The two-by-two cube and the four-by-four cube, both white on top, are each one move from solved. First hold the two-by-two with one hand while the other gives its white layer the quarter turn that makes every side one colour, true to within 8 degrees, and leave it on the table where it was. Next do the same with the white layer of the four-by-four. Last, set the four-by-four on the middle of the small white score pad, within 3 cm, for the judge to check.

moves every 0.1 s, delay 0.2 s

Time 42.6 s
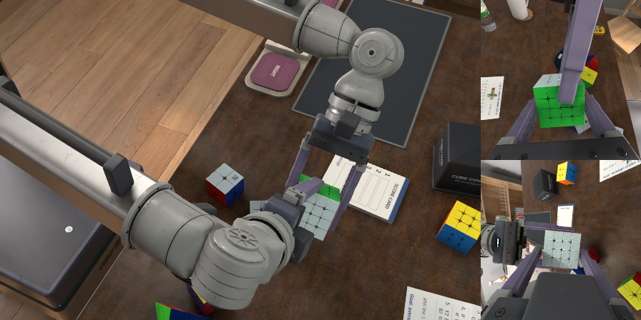C554 R524657344541564565467577445069e478616318 L524665344466576445407482532061e524616392

R499498501500500500460
R499498501500500500460 L499498500
R499498501500500500460
hold
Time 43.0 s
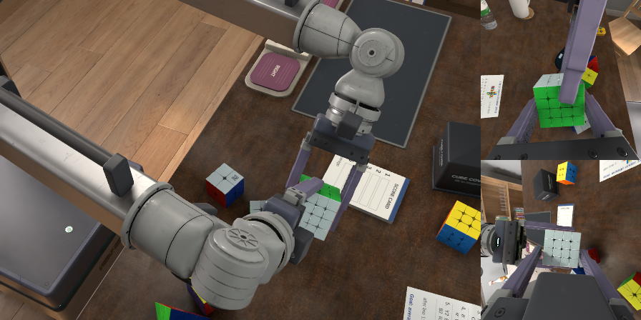C554 R524657344541564565467577445069e477616318 L524665344466576445407481532061e524616392

R500498501500500500460
R500498501500500500490
R499498501500500500490
R499498501500500500490
hold
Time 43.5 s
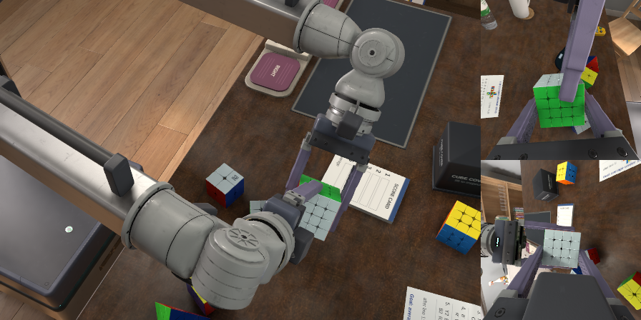C554 R524657344541564565467577445061e478616318 L524664344466576445407481532061e525616392

hold
hold
hold
hold
L499498501500500500519
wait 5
